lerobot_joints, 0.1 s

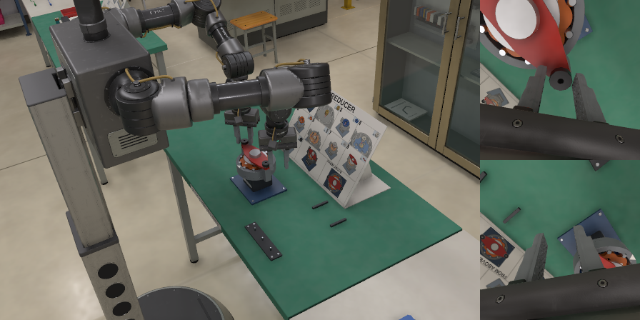R joints 90 22 -113 109 -68 -7 110, 458 -161 192, 0 0 -100, -91 41 0, 35. L joints 91 5 -125 100 -55 -4 -133, 458 78 149, 0 0 -100, -70 71 0, 34. Torso joints 893. Base. Camera -126 -1241 1116, 31 75 -59, 89 -45 -9
{"right_j1.pos": 90.2, "right_j2.pos": 22.0, "right_j3.pos": -113.2, "right_j4.pos": 109.1, "right_j5.pos": -67.8, "right_j6.pos": -7.2, "right_j7.pos": 110.1, "right_grip.pos": 31, "left_j1.pos": 91.4, "left_j2.pos": 5.4, "left_j3.pos": -125.2, "left_j4.pos": 99.6, "left_j5.pos": -54.9, "left_j6.pos": -4.3, "left_j7.pos": -133.0, "left_grip.pos": 31, "t1.pos": 893.1, "forward.pos": 0.0, "left.pos": 0.0, "turn_left.pos": 0.0}

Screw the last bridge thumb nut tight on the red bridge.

{"right_j1.pos": 90.2, "right_j2.pos": 22.0, "right_j3.pos": -113.2, "right_j4.pos": 109.1, "right_j5.pos": -67.8, "right_j6.pos": -7.2, "right_j7.pos": 110.1, "right_grip.pos": 31, "left_j1.pos": 88.7, "left_j2.pos": 7.1, "left_j3.pos": -120.5, "left_j4.pos": 99.1, "left_j5.pos": -59.7, "left_j6.pos": -6.2, "left_j7.pos": -104.1, "left_grip.pos": 31, "t1.pos": 893.1, "forward.pos": 0.0, "left.pos": 0.0, "turn_left.pos": 0.0}
